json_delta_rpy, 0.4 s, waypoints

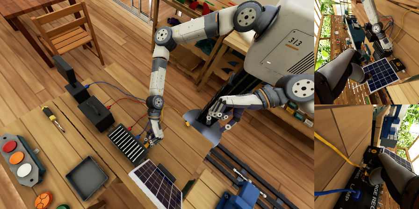R 582 -325 55, 79 -17 -58, 18 98 -3, 5, tips 16 32 124, 17 59 126, 7 45 63, -10 43 56, -22 42 51. L 476 -140 372, 71 -1 -70, 9 99 9, 18, tips 15 -24 124, 15 -70 126, 7 -44 74, -10 -40 66, -21 -39 60. Base. Camera 737 -257 791, -45 -18 -87, -51 85 9

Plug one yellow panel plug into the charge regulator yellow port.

{"right": {"position": {"x": 7.7, "y": -2.0, "z": 1.0}, "rotation": {"roll": -5.8, "pitch": -5.3, "yaw": 3.1}, "grip": 0.00, "thumb": {"thumb_x": 3.0, "thumb_y": 30.5, "thumb_z": -13.0}, "index": {"index_x": 5.0, "index_y": -30.6, "index_z": -16.0}, "middle": {"middle_x": -0.1, "middle_y": -0.1, "middle_z": 0.7}, "ring": {"ring_x": -0.1, "ring_y": 0.2, "ring_z": -0.1}, "little": {"little_x": 0.7, "little_y": -0.8, "little_z": 0.7}}, "left": {"position": {"x": 0.6, "y": 0.0, "z": -0.3}, "thumb": {"thumb_x": 0.6, "thumb_y": 0.3, "thumb_z": 0.0}, "index": {"index_x": -0.1, "index_y": 0.3, "index_z": 0.0}, "middle": {"middle_x": 0.0, "middle_y": -0.1, "middle_z": -0.6}, "ring": {"ring_x": 0.0, "ring_y": -0.1, "ring_z": 0.1}, "little": {"little_x": 0.2, "little_y": 0.1, "little_z": 0.0}}, "base": {"forward": 0.0, "left": -0.1, "turn_left": 0.0}}
